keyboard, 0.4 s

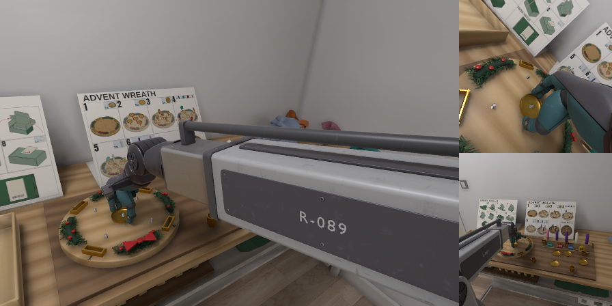R -230 443 528, 0 100 1, -76 -1 65, 50, tips 15 14 122, 24 79 123, 7 79 123, -8 29 64, -17 31 56. Base. Camera 493, 4 43 90, 100 -10 0

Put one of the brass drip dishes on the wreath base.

> d2 r18 z5 thumb 0 -5 1 index 0 3 0 middle 0 5 1
